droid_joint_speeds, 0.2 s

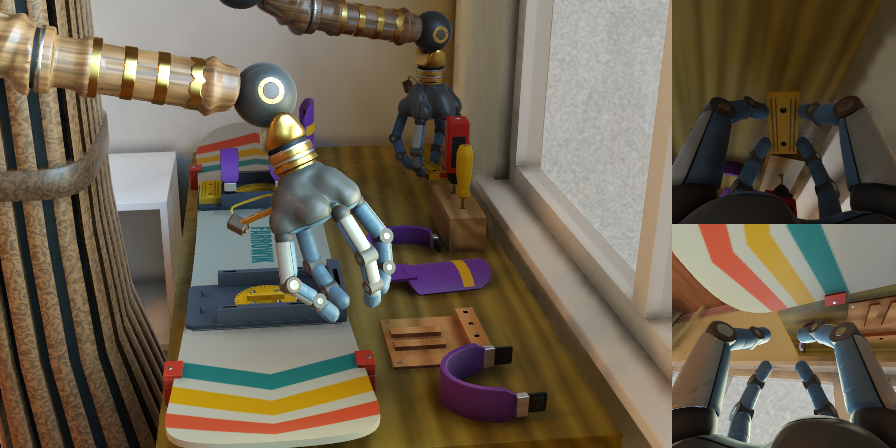R joints -33 -42 29 115 -3 -58 -12, 363 -458 188, 37 -29 -88, 85 49 20, 60, tips 0 -40 179, 40 0 179, 0 40 179, -40 0 179. L joints -13 15 31 65 -8 -78 -136, 616 334 91, 1 0 -100, 50 87 0, 61, tips 0 40 178, 41 -1 178, 1 -41 177, -40 1 178. Torso joints 675. Base. Camera 233 -1559 743, 9 92 -38, 99 -10 -1

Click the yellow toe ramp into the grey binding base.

[0.00, 0.00, 0.00, -0.01, 0.00, 0.00, 0.00, 0.70, 0.000, 0.000, 0.000, 0.000, 0.000, 0.000, 0.000, 0.000, 0.000, 0.000, 0.000, 0.000, -0.28, -0.12, 0.20, 0.76, 0.05, -0.62, -0.03, 0.77, 0.000, 0.000, 0.000, 0.000, 0.000, 0.000, 0.000, 0.000, 0.000, 0.000, 0.000, 0.000, 0.001, 0.000, 0.000, 0.00]
